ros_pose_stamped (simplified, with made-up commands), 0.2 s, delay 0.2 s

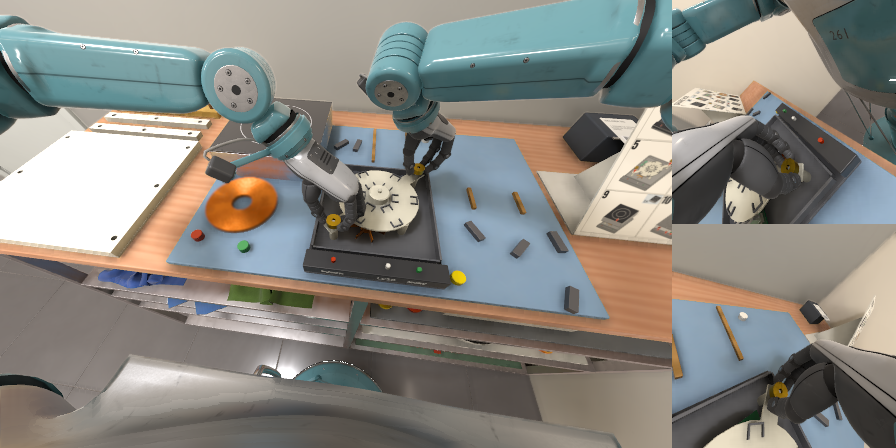R 549 -111 78, 1 0 -100, 45 -89 0, 18, tips 15 30 124, 24 63 125, 6 64 124. L 392 45 80, 0 0 -100, 13 99 0, 18, tips 15 -30 124, 24 -64 125, 5 -63 125. Base. Camera 169 10 390, 57 7 -82, 13 -99 0
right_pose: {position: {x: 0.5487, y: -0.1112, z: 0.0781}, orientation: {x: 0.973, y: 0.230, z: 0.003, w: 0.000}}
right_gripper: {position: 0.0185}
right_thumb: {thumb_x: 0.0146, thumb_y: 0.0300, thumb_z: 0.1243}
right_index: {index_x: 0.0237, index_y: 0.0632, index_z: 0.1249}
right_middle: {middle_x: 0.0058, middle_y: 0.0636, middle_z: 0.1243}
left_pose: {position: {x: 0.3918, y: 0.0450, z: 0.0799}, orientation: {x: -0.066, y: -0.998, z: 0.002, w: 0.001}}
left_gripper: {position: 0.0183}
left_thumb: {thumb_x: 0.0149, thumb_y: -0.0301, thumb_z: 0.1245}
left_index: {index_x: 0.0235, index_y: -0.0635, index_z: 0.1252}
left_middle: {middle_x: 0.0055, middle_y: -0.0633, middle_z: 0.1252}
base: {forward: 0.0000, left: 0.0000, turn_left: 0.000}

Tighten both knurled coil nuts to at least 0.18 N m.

right_pose: {position: {x: 0.5490, y: -0.1120, z: 0.0782}, orientation: {x: 0.998, y: -0.062, z: 0.000, w: 0.001}}
right_gripper: {position: 0.0202}
right_thumb: {thumb_x: 0.0145, thumb_y: 0.0287, thumb_z: 0.1243}
right_index: {index_x: 0.0235, index_y: 0.0646, index_z: 0.1248}
right_middle: {middle_x: 0.0058, middle_y: 0.0650, middle_z: 0.1244}
left_pose: {position: {x: 0.3908, y: 0.0446, z: 0.0795}, orientation: {x: -0.353, y: -0.936, z: 0.002, w: -0.001}}
left_gripper: {position: 0.0201}
left_thumb: {thumb_x: 0.0148, thumb_y: -0.0287, thumb_z: 0.1245}
left_index: {index_x: 0.0237, index_y: -0.0649, index_z: 0.1251}
left_middle: {middle_x: 0.0054, middle_y: -0.0648, middle_z: 0.1254}
base: {forward: 0.0000, left: 0.0001, turn_left: 0.000}
